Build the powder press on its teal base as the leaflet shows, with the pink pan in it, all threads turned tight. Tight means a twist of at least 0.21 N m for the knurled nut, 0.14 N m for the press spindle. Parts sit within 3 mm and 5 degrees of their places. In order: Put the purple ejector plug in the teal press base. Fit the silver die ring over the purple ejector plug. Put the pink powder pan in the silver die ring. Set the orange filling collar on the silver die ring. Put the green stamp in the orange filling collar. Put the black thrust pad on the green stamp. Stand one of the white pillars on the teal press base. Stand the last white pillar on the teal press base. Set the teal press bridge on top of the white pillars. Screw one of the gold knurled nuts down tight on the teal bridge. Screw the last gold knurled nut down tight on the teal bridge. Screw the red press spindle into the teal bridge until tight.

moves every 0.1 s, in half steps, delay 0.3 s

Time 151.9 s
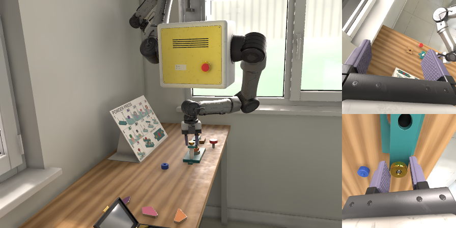C514 R518633613500600500599500512038e593587644 L485503727582557502502500400094e497438674

R501500496498380500500e505506495
R500500500500378500500e502500500
R500500502500378500500e500498502
R500500500500378500500e502500500
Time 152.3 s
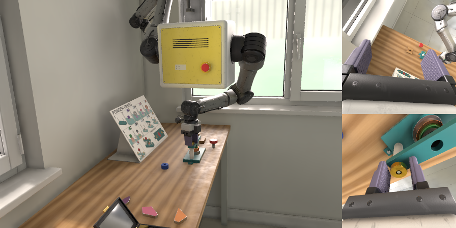C514 R518633613500600500556500583038e588578654 L486503727582557502502500400094e497438674

R500500498500380500500e500498502
R500500500500380500500e500498502
R500500502500378500500e502500500
R500500500500378500500e500498502
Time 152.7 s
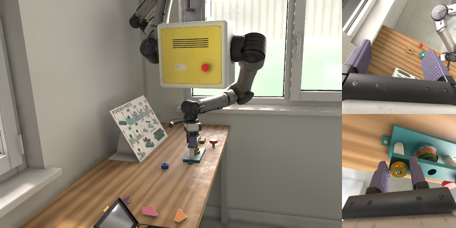C514 R518633613500600500473500596038e588578654 L485503727582557502502500400094e497438674

R500500500500380500500e500498502
R500500500500380500500e502502499
R500500500500380500500e502502499
R500500500500378500500e500500500
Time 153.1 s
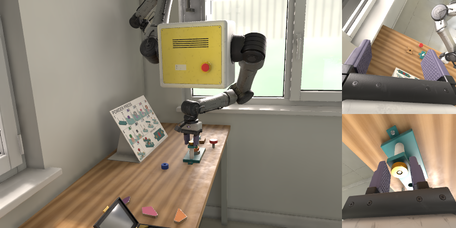C514 R518633613500600500410500543038e588578654 L485503727582557502502500400094e497438674

R500500500500378500500e500500500
R500500500500378500500e500498502
R500500500500380500500e500498502
R500500500500386500500e500500500
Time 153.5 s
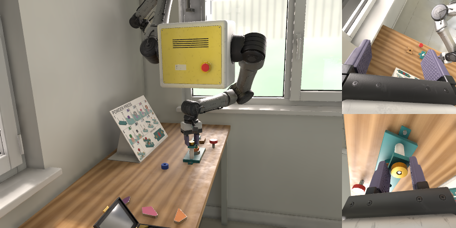C514 R518633613500600500408500460038e588578654 L485503727582557502502500400094e497438674

R500500500500410500500e504508493
R500500500500440500471e501504496
R500500500500470500500
hold
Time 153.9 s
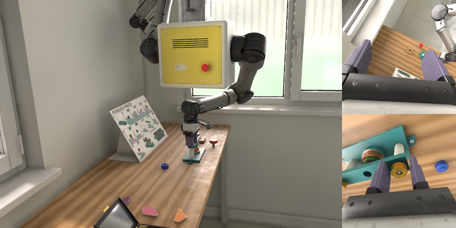C514 R518633613500600500467500406038e588578654 L485503727582557502502500400094e497438674

hold
R500500500500500500500
hold
hold
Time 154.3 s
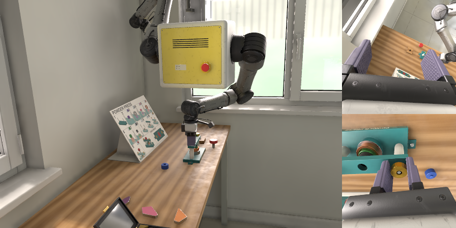C514 R518633613500600500486500401028e588578654 L485503727582557502502500400094e497438674

hold
R500500500500548500500
R500500500500596500500e534558442
R500500500500620500500
R500500500500620500500e534570416
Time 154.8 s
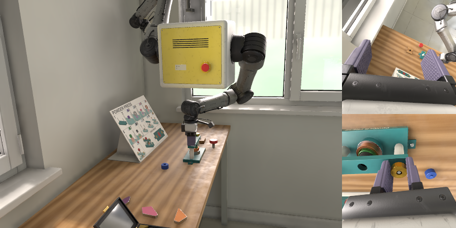C514 R518633613500600500484500401027e588578654 L485503727582557502502500400094e497438674

R500500500500622500500e526556424
R500500500500622500500e513532456
R500500500500620500500e503510486
R500500500500620500500e500502500
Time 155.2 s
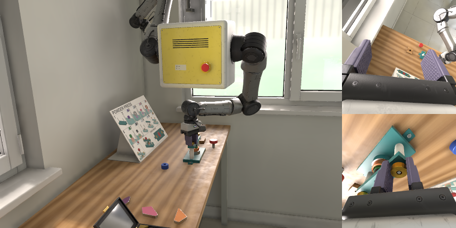C514 R518633613500600500416500445027e594590641 L485503727582557502502500400094e497438674

R500500500500622500500e501498502
R500500500500622500500e501498502
R502500500500620500500e503502495
R502500500500620500500e504504493
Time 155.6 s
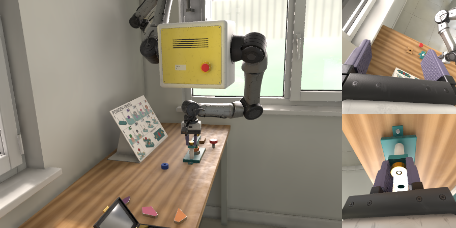C514 R518633613500600500404500528027e596594635 L485503727582557502502500400094e497438674

R502500500500622500500e503502497
R502500500500622500500e501500502
R502500500500622500500e501500502
R502500500500622500500e502500500
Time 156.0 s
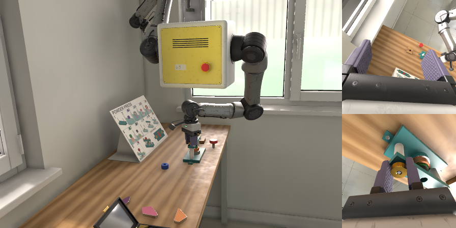C514 R518633613500600500458500591027e596594635 L485503727582557502502500400094e497438674

R502500500500620500500e502498500
R502500499500620500500e501498502
R502500499500620500500e499498504
R502500499500622500500e499498504
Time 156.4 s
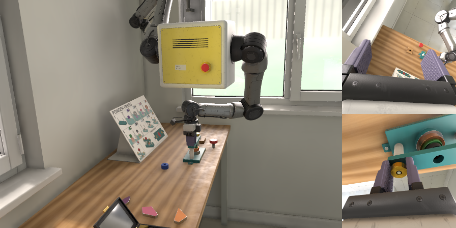C514 R518633613500600500542500591027e596595635 L485503727582557502502500400094e497438674

R500500498500622500500e500498502
R500500500500622500500e502504492
R500500502500622500500e502506490
R500500502500618500500e506516475
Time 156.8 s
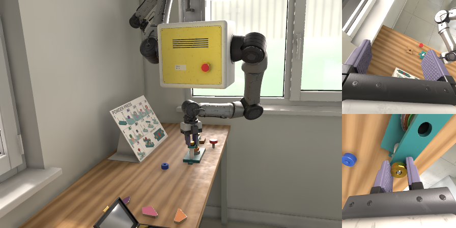C514 R518633613500600500596500528027e596594635 L485503727582557502502500400094e497438674

R500500500500594500500e505512481
R500500498500566500500e503508486
R500500500500534500500
hold
